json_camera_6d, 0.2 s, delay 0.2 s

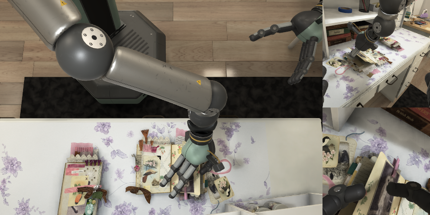R 102 202 836, -1 82 57, -84 30 -45, 24, tips 0 -22 129, 23 101 131, 0 20 130, -23 101 131. L 296 -130 738, -74 67 4, -67 -74 10, 126, tips 0 76 145, 23 -74 147, 0 -74 147, -23 -74 147. Camera 929, 0 -24 -97
{"right": {"position": [0.102, 0.202, 0.836], "rotation": [0.538, 0.480, -0.693, -0.843, 0.300, -0.446], "gripper": 0.024, "thumb": [0.000, -0.022, 0.129], "index": [0.023, 0.101, 0.131], "middle": [0.000, 0.020, 0.130], "ring": [-0.023, 0.101, 0.131]}, "left": {"position": [0.296, -0.130, 0.738], "rotation": [-0.092, -0.047, -0.995, -0.668, -0.738, 0.096], "gripper": 0.126, "thumb": [0.000, 0.076, 0.145], "index": [0.023, -0.074, 0.147], "middle": [0.000, -0.074, 0.147], "ring": [-0.023, -0.074, 0.147]}}

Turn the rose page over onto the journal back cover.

{"right": {"position": [0.098, 0.201, 0.830], "rotation": [0.538, 0.482, -0.691, -0.843, 0.300, -0.448], "gripper": 0.024, "thumb": [0.000, -0.023, 0.129], "index": [0.023, 0.103, 0.128], "middle": [0.000, 0.020, 0.130], "ring": [-0.023, 0.103, 0.128]}, "left": {"position": [0.296, -0.130, 0.738], "rotation": [-0.093, -0.045, -0.995, -0.668, -0.738, 0.095], "gripper": 0.126, "thumb": [0.000, 0.076, 0.145], "index": [0.023, -0.074, 0.147], "middle": [0.000, -0.074, 0.147], "ring": [-0.023, -0.074, 0.147]}}
